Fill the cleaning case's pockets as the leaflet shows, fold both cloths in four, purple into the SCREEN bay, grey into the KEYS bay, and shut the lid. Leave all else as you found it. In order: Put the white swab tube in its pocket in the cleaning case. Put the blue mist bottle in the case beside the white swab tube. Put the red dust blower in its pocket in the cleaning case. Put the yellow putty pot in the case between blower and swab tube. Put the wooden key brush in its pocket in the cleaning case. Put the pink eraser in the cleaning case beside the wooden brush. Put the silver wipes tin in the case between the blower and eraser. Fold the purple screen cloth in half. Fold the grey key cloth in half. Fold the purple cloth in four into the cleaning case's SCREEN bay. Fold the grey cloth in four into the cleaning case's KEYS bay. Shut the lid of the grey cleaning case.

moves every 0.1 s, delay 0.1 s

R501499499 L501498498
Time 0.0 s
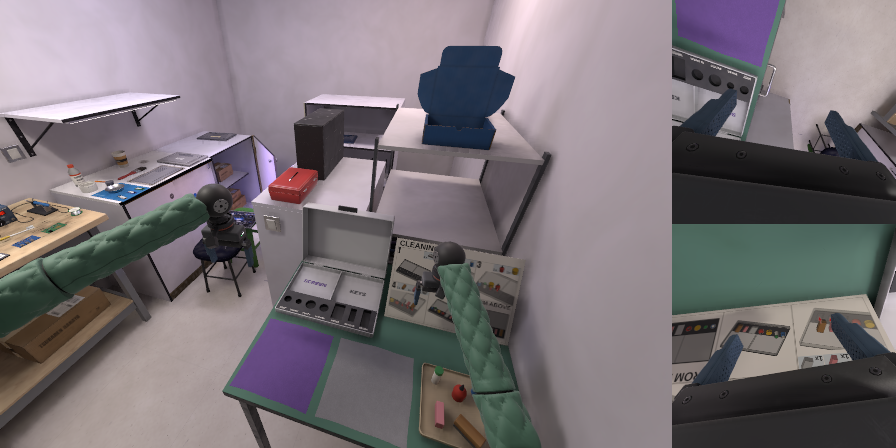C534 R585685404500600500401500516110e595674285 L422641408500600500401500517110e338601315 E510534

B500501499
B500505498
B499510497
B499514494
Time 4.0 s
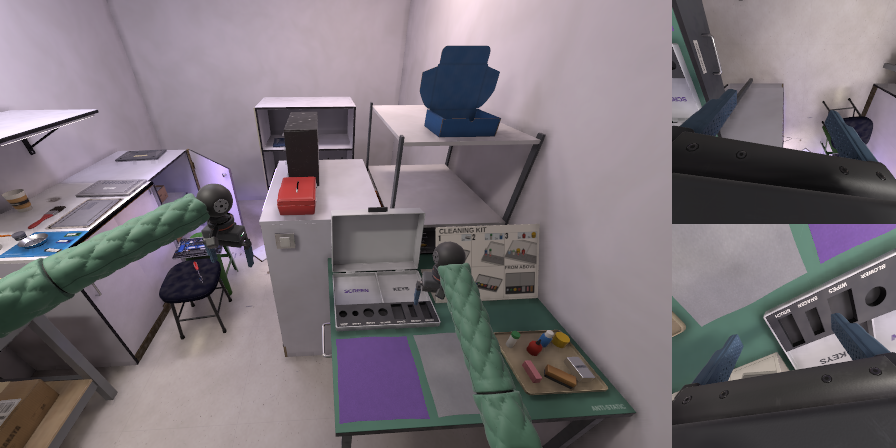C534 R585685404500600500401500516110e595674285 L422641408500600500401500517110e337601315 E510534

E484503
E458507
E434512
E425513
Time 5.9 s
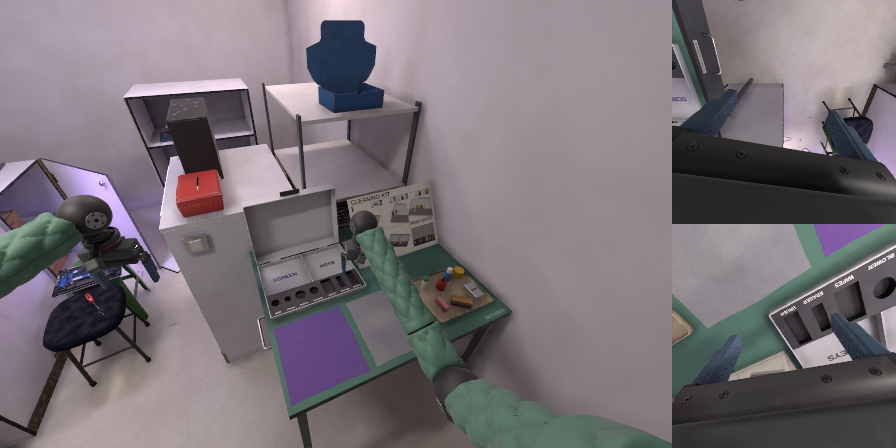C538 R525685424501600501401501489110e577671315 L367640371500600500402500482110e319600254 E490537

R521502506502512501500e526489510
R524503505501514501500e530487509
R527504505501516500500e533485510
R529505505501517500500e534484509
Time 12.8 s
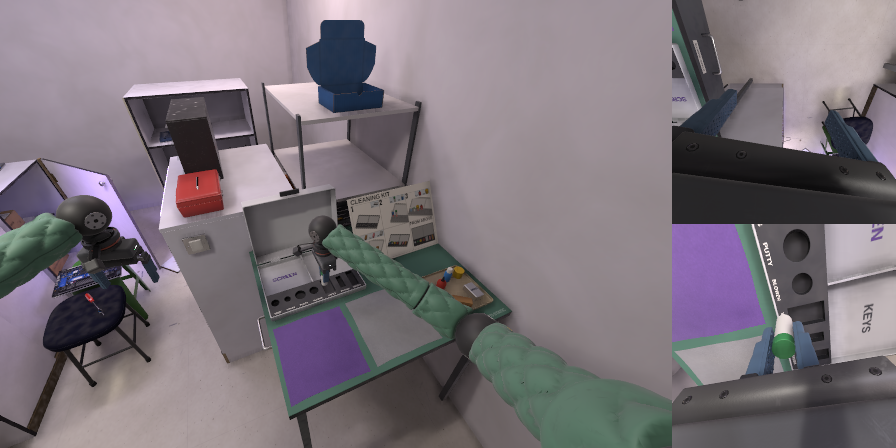C538 R489684414500600500460500592023e589651338 L367640370500600500402500482110e319600254 E490537

R450499492501500501500e453499509
R452498493e454497508
R460498494e459496507
R472498495
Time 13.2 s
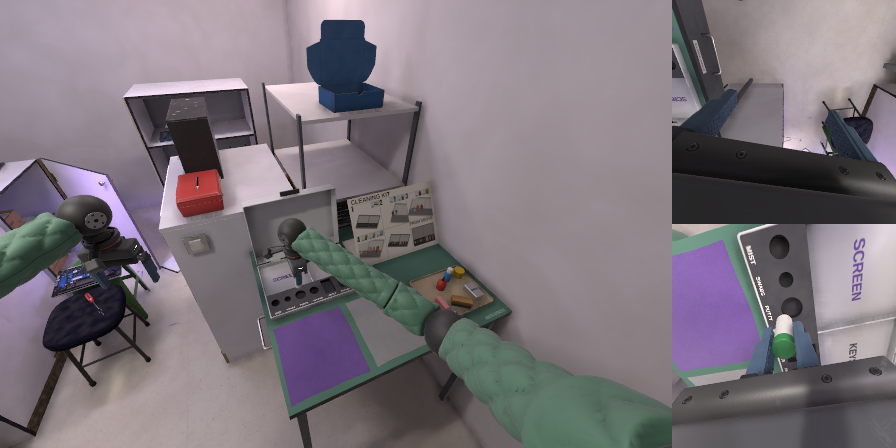C538 R466684410500600500460500592023e571651341 L368640370500600500402500482110e320600254 E490537

R484499496
hold
R500498499
hold
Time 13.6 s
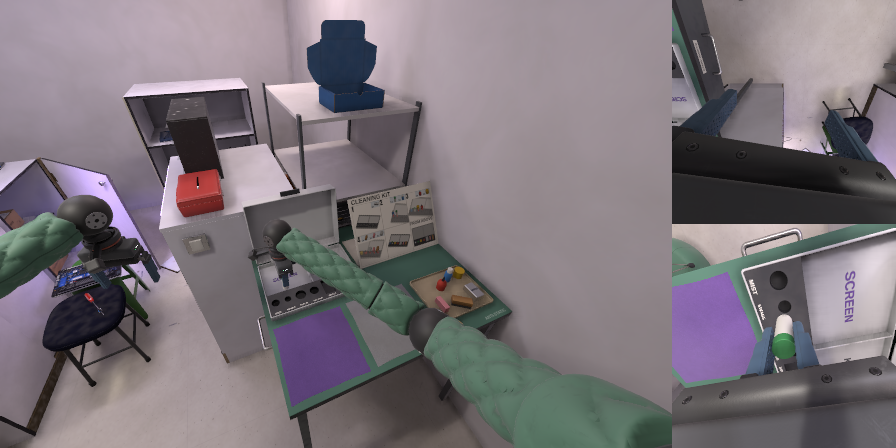C538 R458684409499600500460500592023e564651341 L368640370500600500402500482110e320600254 E490537

hold
R501507500
R501516500
R502524499500500499500
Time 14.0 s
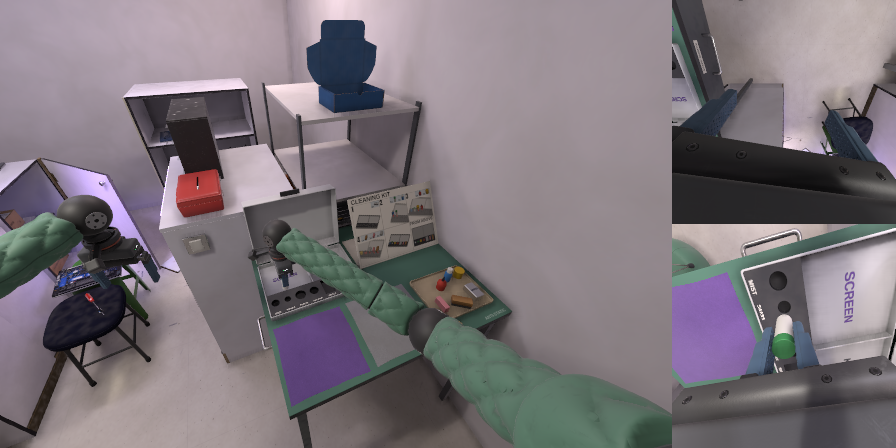C538 R457685409499600500460500592023e563652341 L368640370500600500402500482110e320600254 E490537

R502528499
R502526499
R502520500e494500500
R501514500
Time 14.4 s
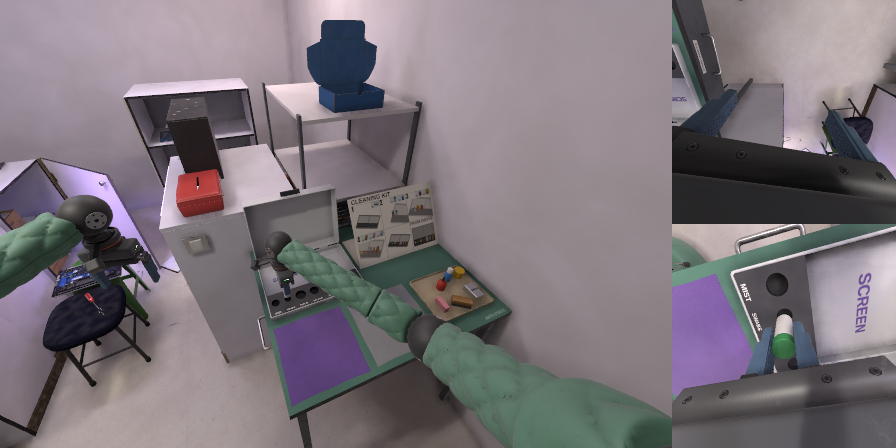C538 R458697409500600500460500592023e562654338 L368640370500600500402500482110e320600254 E490537

R501511499
R501510498
R501509499
hold
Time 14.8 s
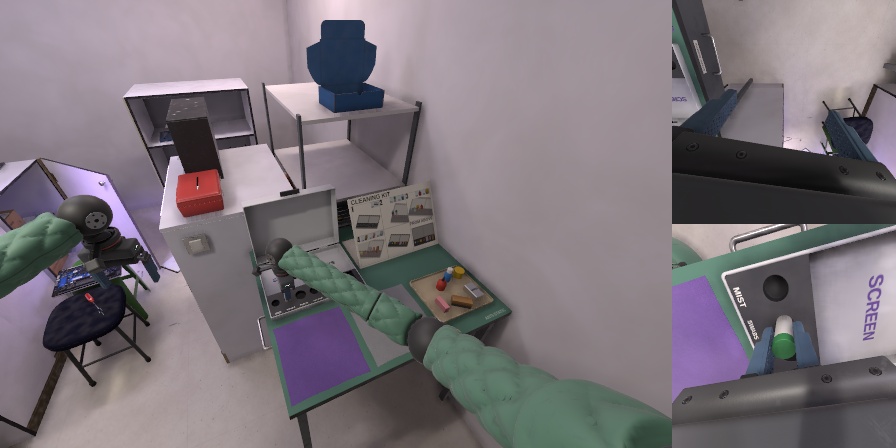C538 R457703409500600500460500592023e562655337 L368640370500600500402500482110e320600254 E490537

R501500499
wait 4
R502499499
hold
hold
hold
R502499499500500500510
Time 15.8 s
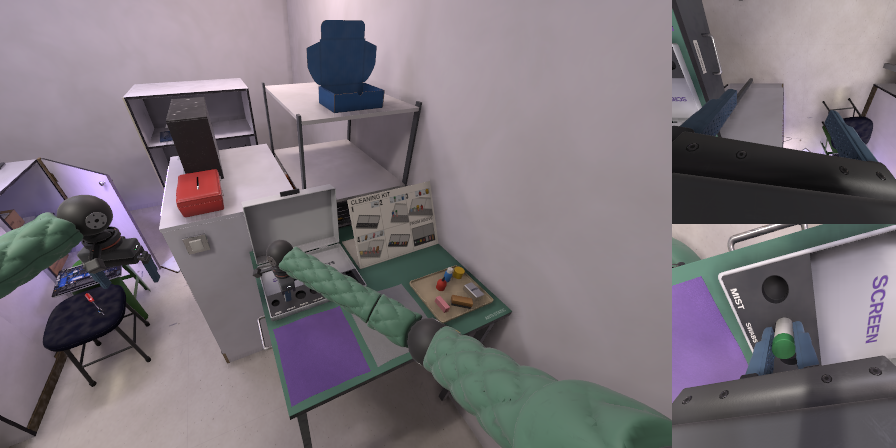C538 R458704409500600500460500592023e562656337 L368640370500600500402500482110e320600254 E490537

hold
hold
hold
R501493499
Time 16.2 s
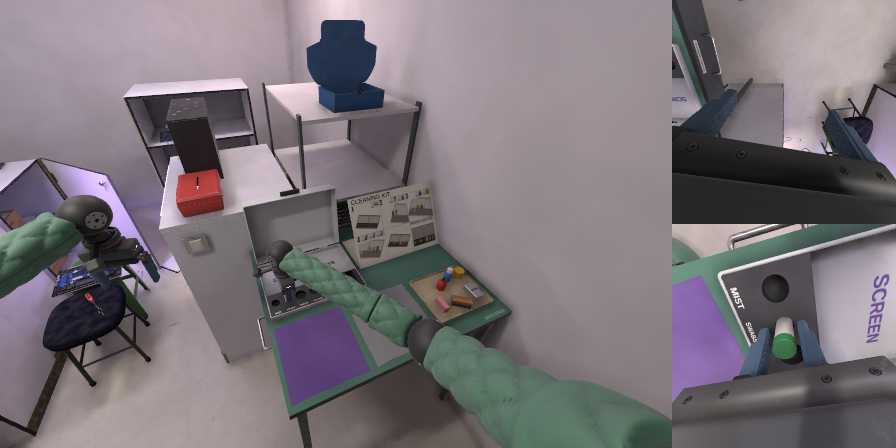C538 R458705409500600500460500592033e563656337 L368640370500600500402500482110e320600254 E490537

R501483499
R507473501500500500511
R517466502
R531470505e520491509
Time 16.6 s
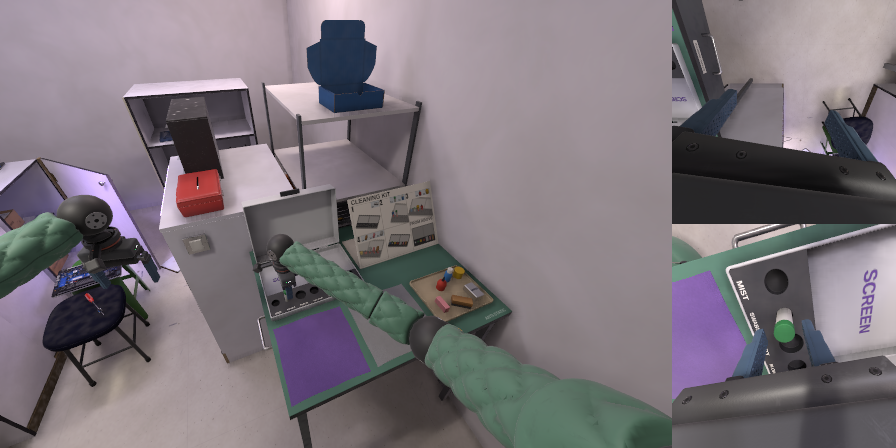C538 R460697410500600500460500592044e564655338 L368640370500600500402500482110e320600254 E490537

R544483507e529493505
R552494509e533496500
R553498508e533497498
R552499509e533496498
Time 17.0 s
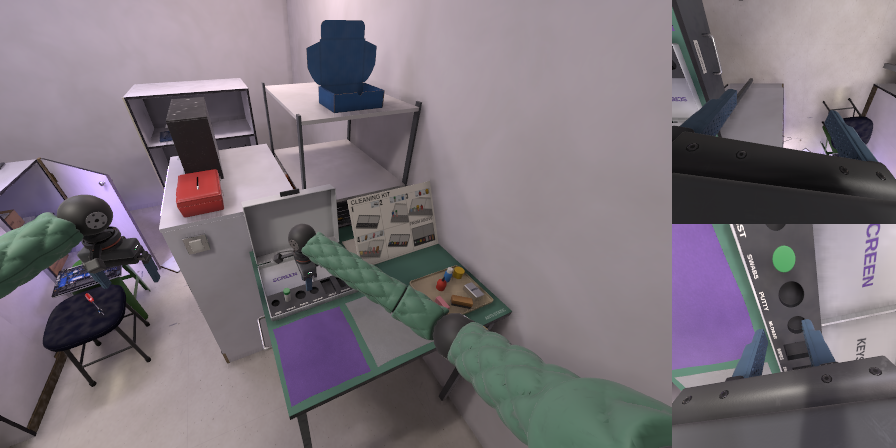C538 R476691413500600500460500592044e578653339 L368640370500600500402500482110e320600254 E490537

R553500509e533495497
R552499508e531494496
R553498509e531493495
R553499509e531493495
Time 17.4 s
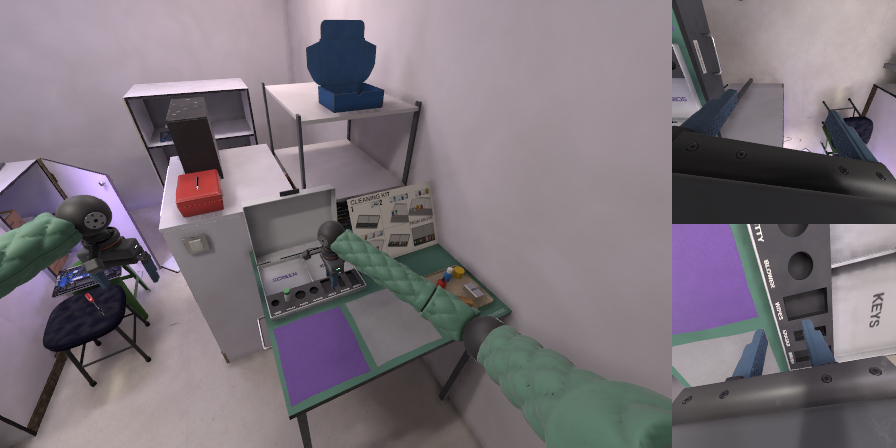C538 R501691418500600500460500592044e595651336 L367640370500600500402500482110e319600254 E490537

R553500508e529493495
R554499509e528492494
R554499509e528490494
R552499509500499501500
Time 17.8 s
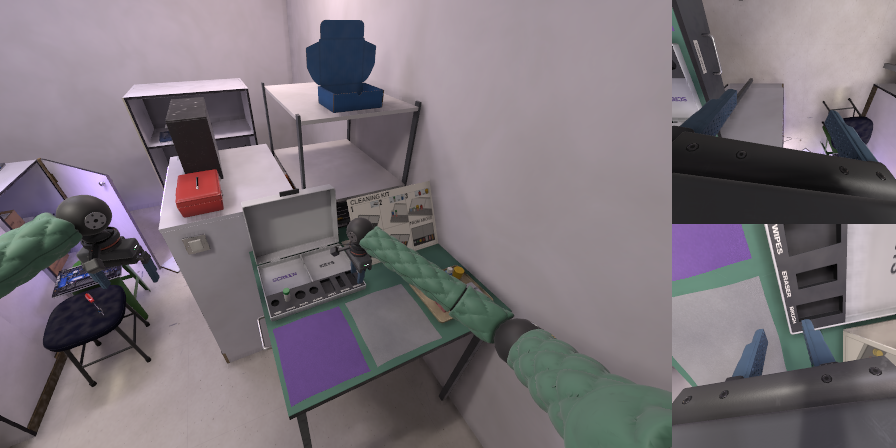C538 R521691421500600500460500592044e611648332 L367640370500600500402500482110e319600254 E490537

R552499508
R553499508500500500500
R554499509
R553499509e522487496
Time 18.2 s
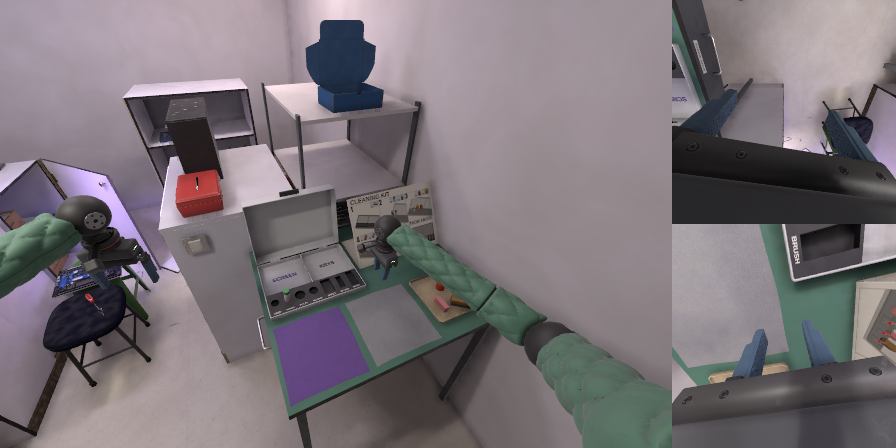C538 R546691426499600500459500591044e624644327 L367640370500600500402500482110e319600254 E490537

R553499508e521486497
R554499509e519488496
R553500509e516489496
R553500508e516489497
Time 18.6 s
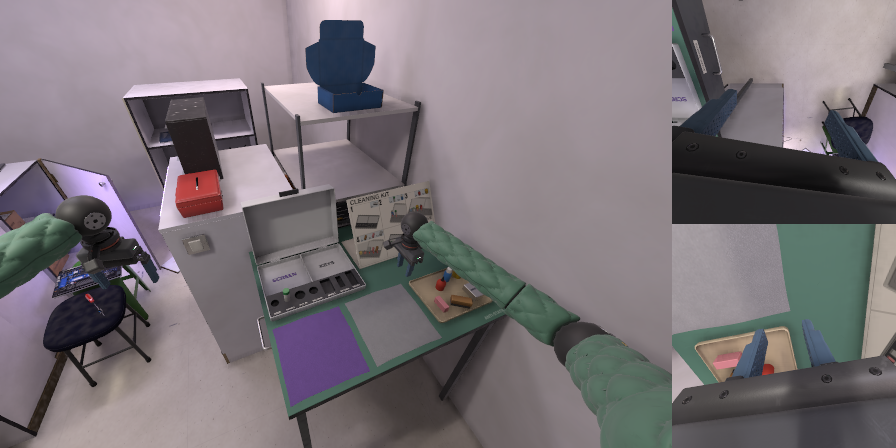C538 R569691431500600500459500591044e636638324 L367640370500600500402500482110e318600254 E490537

R552499508e514489498
R554500509e512489498
R553500509e510489499
R551501508
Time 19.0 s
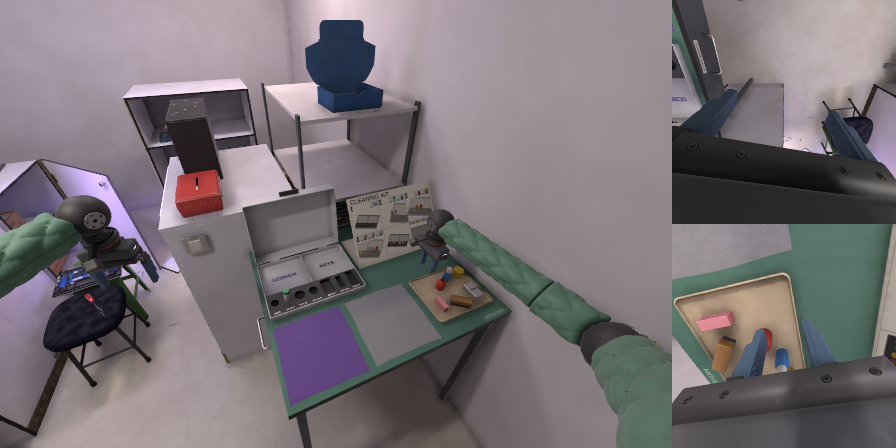C538 R592692435499600500459500591044e645633320 L366640371500600500402500482110e318600254 E490537

R549501508
R541501506
R529501504
R516499502
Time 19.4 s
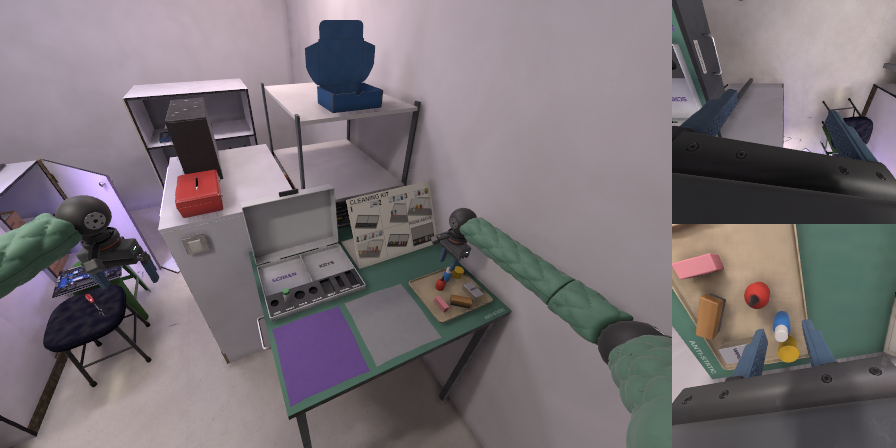C538 R611693439499600500459500591044e650628318 L366640371500600500402500482110e318600254 E490537

R506498500
hold
hold
hold
hold
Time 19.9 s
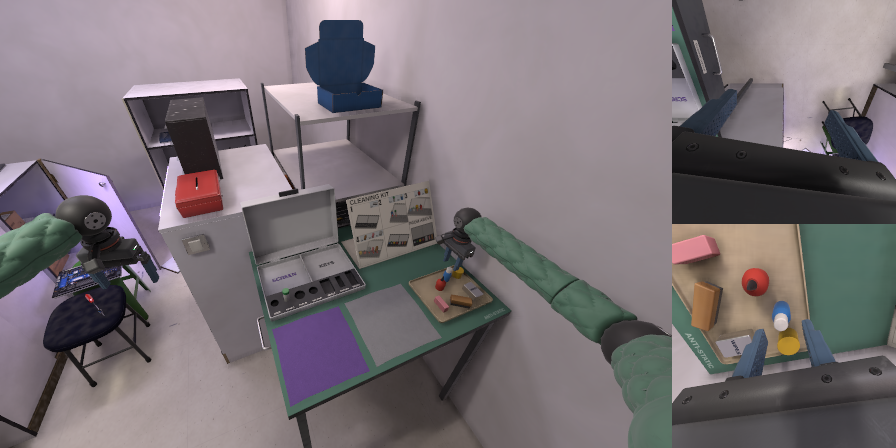C538 R614693439500600500459500591044e651627318 L366640371500600500402500482110e318600254 E490537

R499498499
R498498499
hold
hold
hold
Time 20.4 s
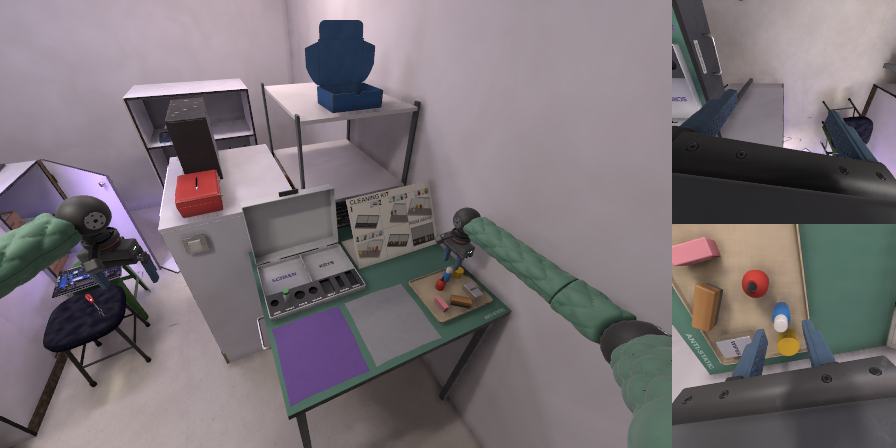C538 R614693439500600500459500591044e651628318 L366640371500600500402500482110e318600254 E490537

R501506496
R501515495
R501522496
R501525498
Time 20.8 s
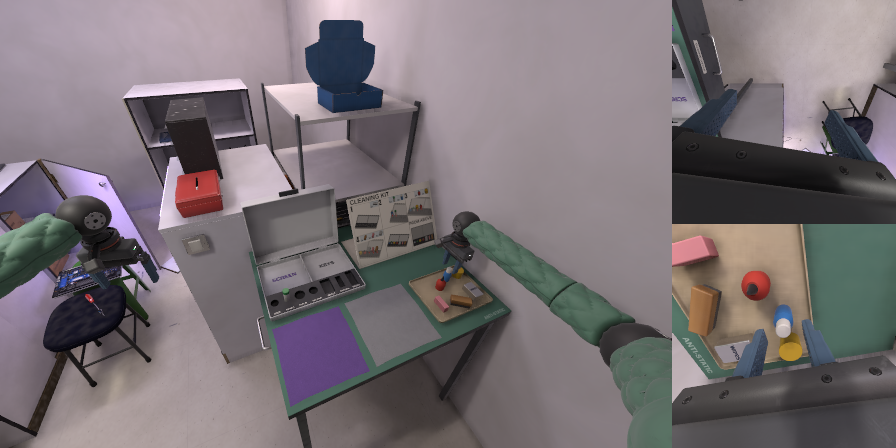C538 R614697438499600500459500591044e651629317 L366640371500600500402500482110e318600254 E490537

R501522499
R500516499
R499508499
R500501498
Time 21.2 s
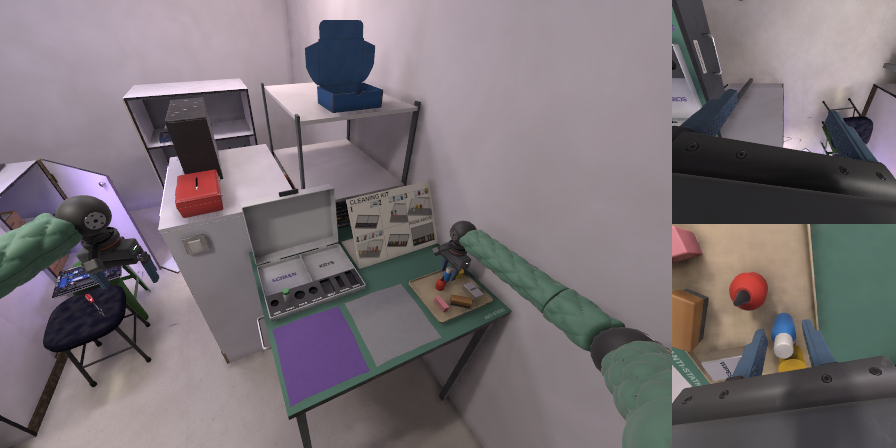C538 R614707438499600500459500591044e648632317 L366640371500600500402500482110e318600254 E490537

hold
R500498498501500500479
hold
hold
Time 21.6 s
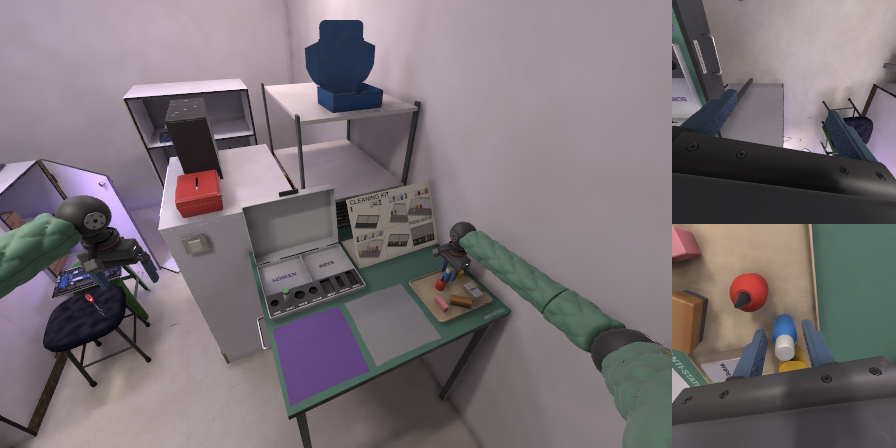C538 R614707438500600500459499591043e648633316 L366640371500600500402500482110e318600254 E490537

hold
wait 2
R500497499500500500494
R500488499e497496508
R500476499e501492508
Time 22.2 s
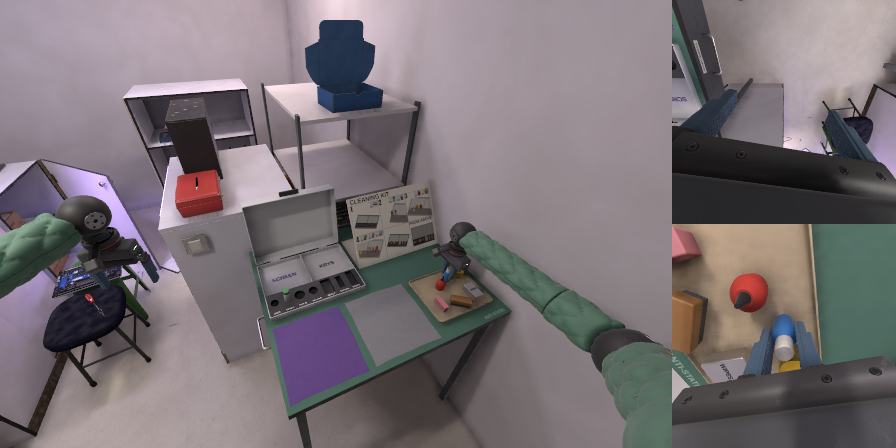C538 R614707438500600500459500591027e648633316 L366640371500600500402500482110e318600254 E490537

R499462499e503489507
R495454498e503488508
R480458495
R464469491
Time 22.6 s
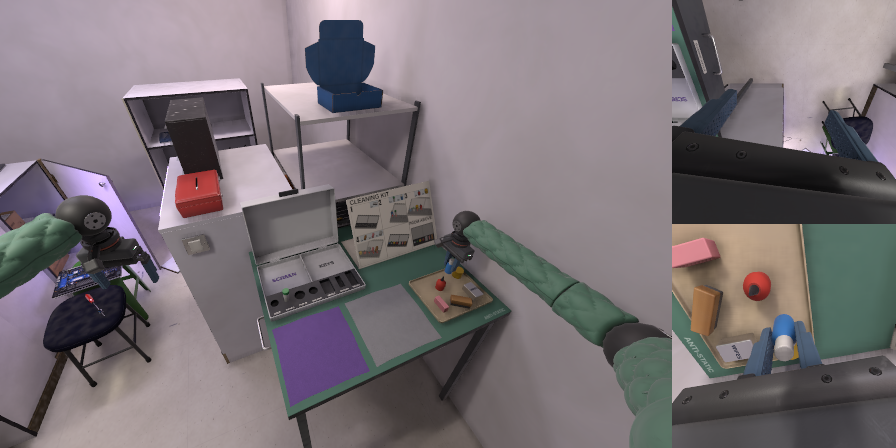C538 R613692438500600501459499591027e652627316 L366640370500600500402500482110e318600254 E490537

R452483490
R447494489
R444499489
R445499489e475514515
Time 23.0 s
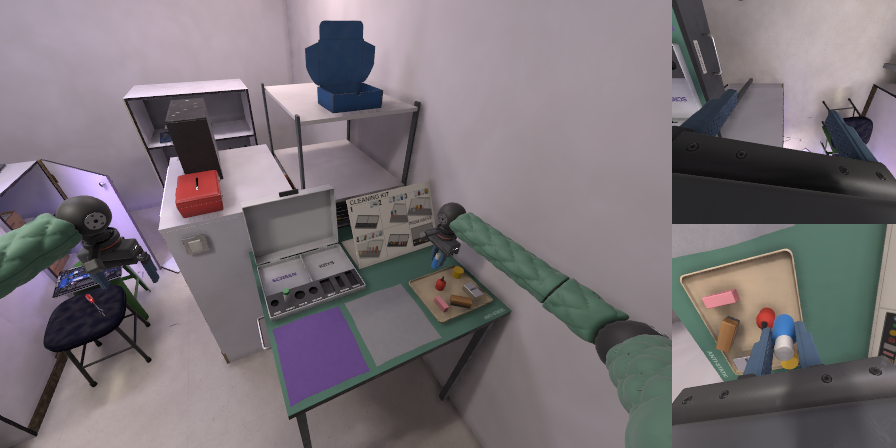C538 R594684434500600500459499591027e648630319 L366640371500600500402500482110e318600254 E490537

R445499488
R448498488
R448499488
R447499489
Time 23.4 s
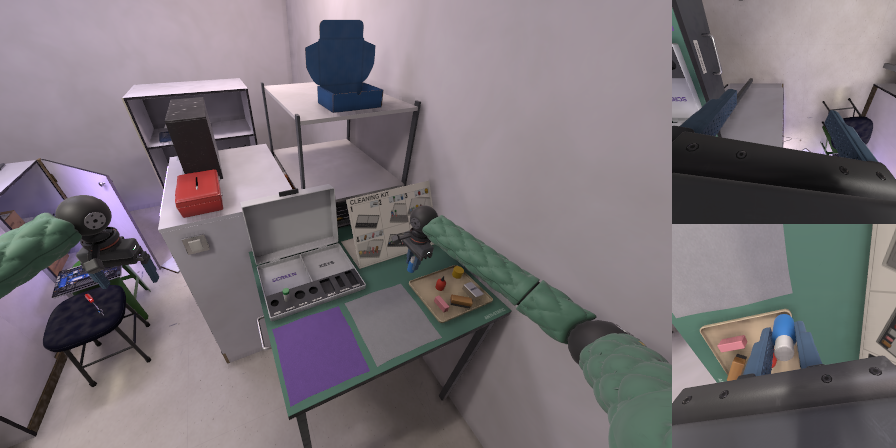C538 R570684429500600500459500591027e640635323 L366640370500600500402500482110e318600254 E490537

R446500489e466513516
R446500488e465512516
R446499489e464512516
R446499488e462512516
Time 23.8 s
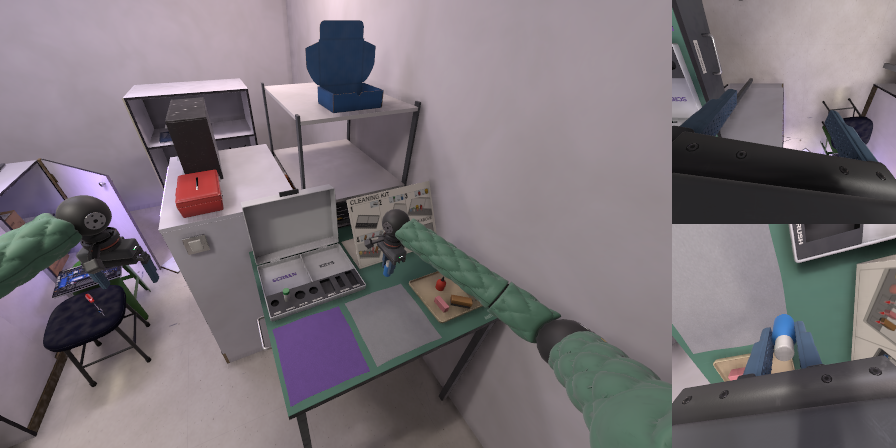C538 R546685425500600500459500591027e628641327 L367640371500600500402500482110e319600254 E490537

R448498489e461511515
R448499489e460511514
R448499489e458510514
R448499489e458508513
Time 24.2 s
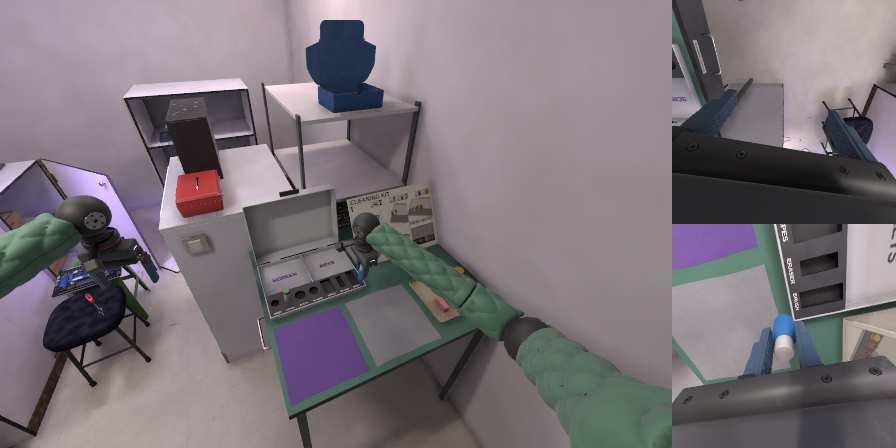C538 R522685420500600500459500591027e613646332 L367640370500600500402500482110e319600254 E490537

R446499488e455507513
R447499488e455507512
R447499488e454506512
R447498489e453504511
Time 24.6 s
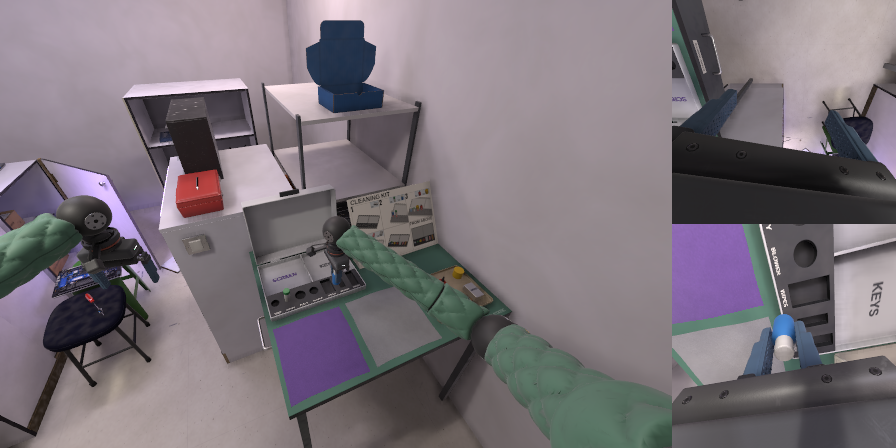C538 R499685415500600500459500591027e597650336 L367640370500600500402500482110e319600254 E490537

R446498489e452502510
R447499489e451501509
R447499488e450500508
R448498489e451498507
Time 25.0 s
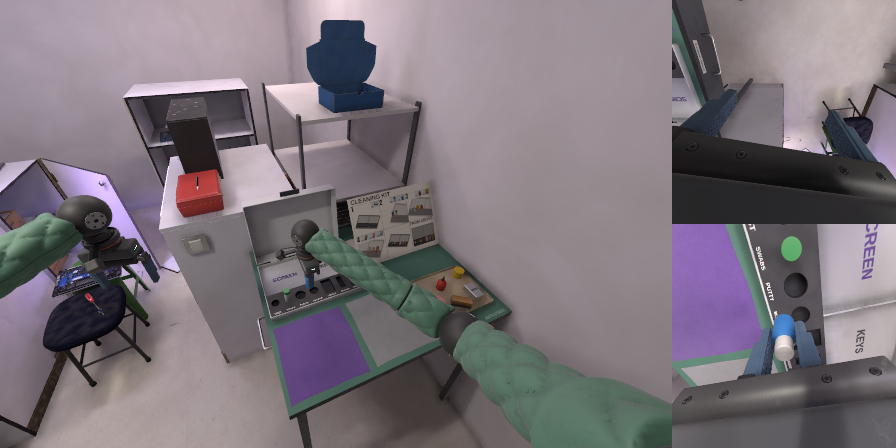C538 R475685410500600500459500591027e579652339 L367640370500600500402500482110e319600254 E490537

R448498489e450497507
R454499489e455496505
R465499492e464495504
R477498495
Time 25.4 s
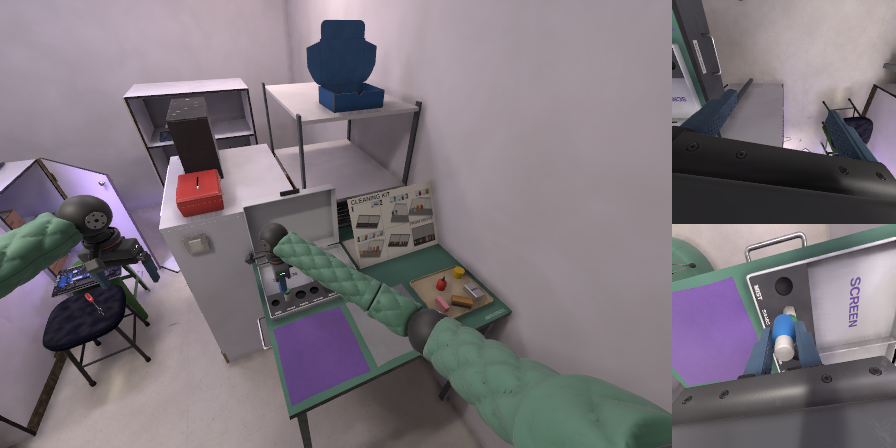C538 R453685406500600500459500591027e561651341 L368640370500600500402500482110e320600254 E490537

R490498497
hold
hold
hold
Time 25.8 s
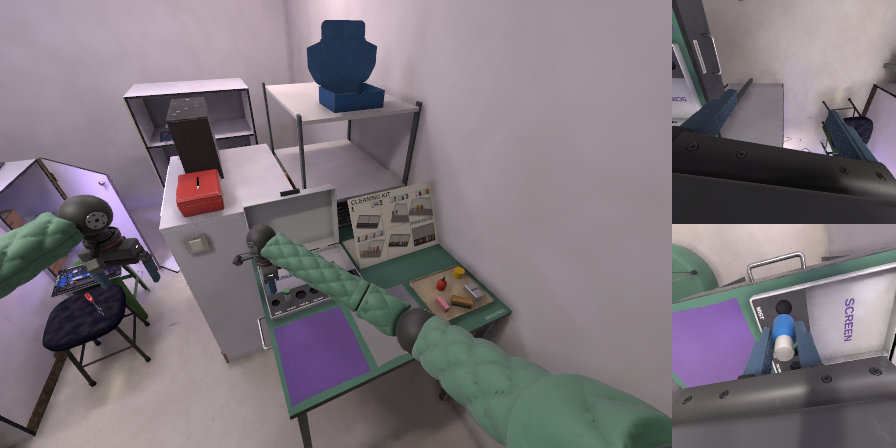C538 R447685405500600500459500591027e556651341 L368640370500600500402500482110e320600254 E490537

hold
hold
hold
R502498499
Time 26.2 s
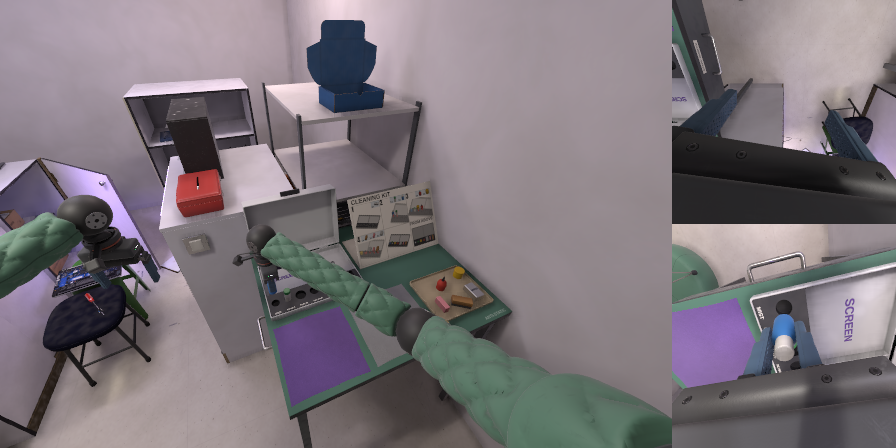C538 R447685405500600500459500591027e556651341 L368640370500600500402500482110e320600254 E490537

hold
hold
hold
hold
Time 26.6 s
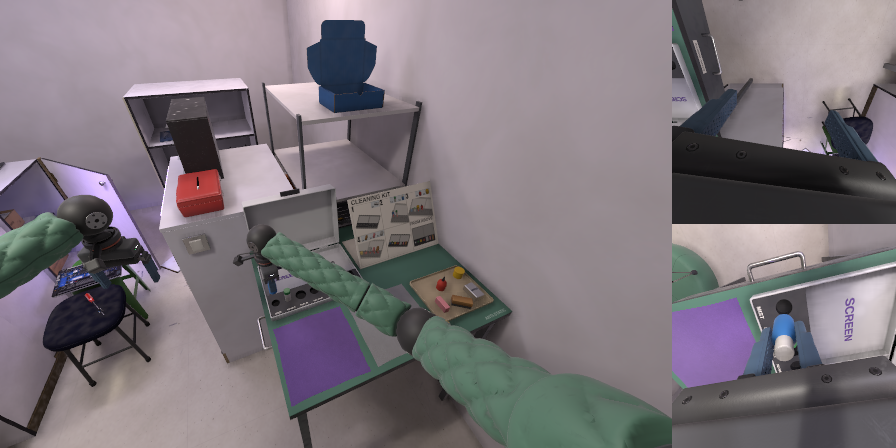C538 R447685405500600500459500591027e556651341 L368640370500600500402500482110e320600254 E490537

R501507499500501500500
R501516499
R501524499
R502526500500500500500
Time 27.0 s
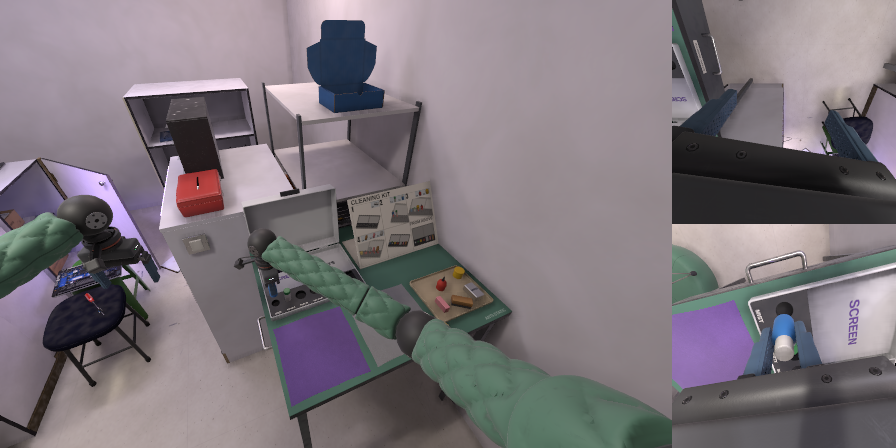C538 R447690405500600500460500592027e556652340 L368640370500600500402500482110e320600254 E490537

R502525499
R501519499
R501514499e493499501
R502511499
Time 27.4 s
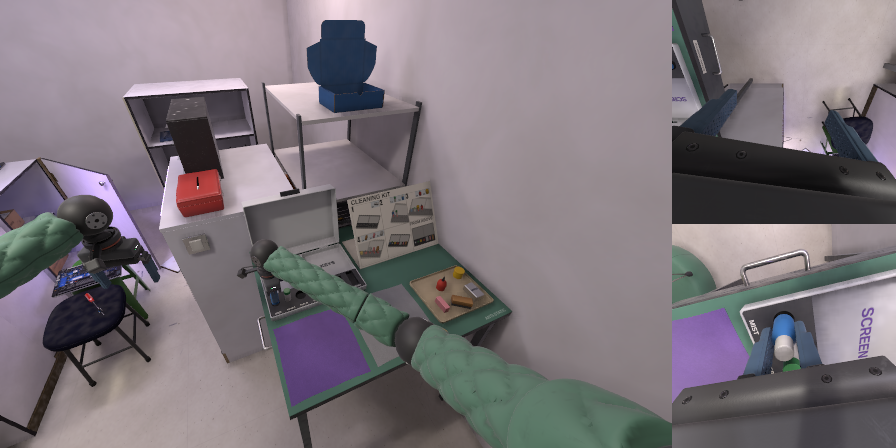C538 R447701405500600500460500592027e555655337 L368640370500600500402500482110e320600254 E490537

R502509499
R501508499
R501504499
hold
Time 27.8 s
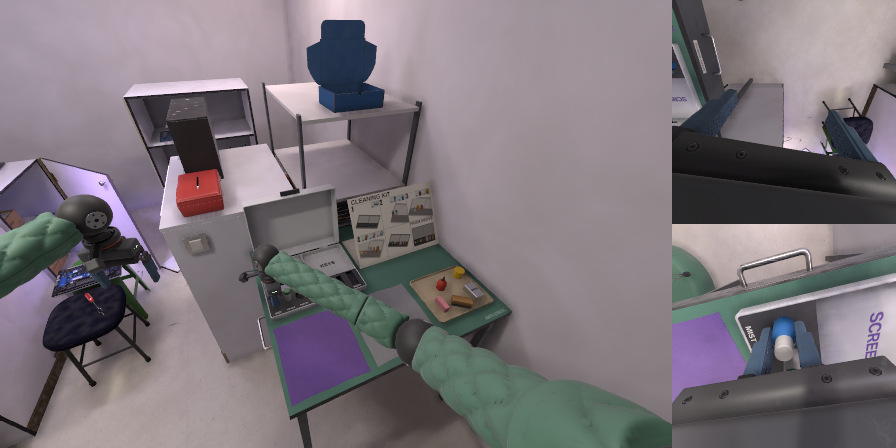C538 R447706405500600500460500592027e555655337 L368640370500600500402500482110e320600254 E490537

hold
R501498500500500500510
hold
hold
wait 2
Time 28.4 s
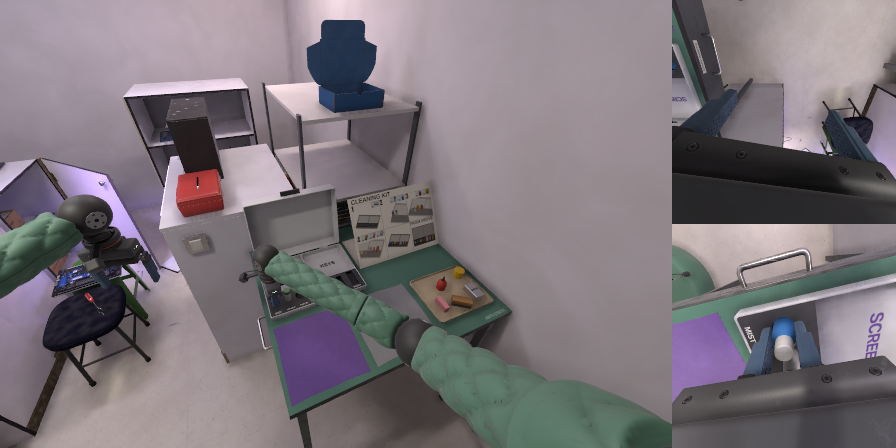C538 R447706405500600500460500592027e555655337 L368640370500600500402500482110e320600254 E490537

hold
hold
hold
R501493499
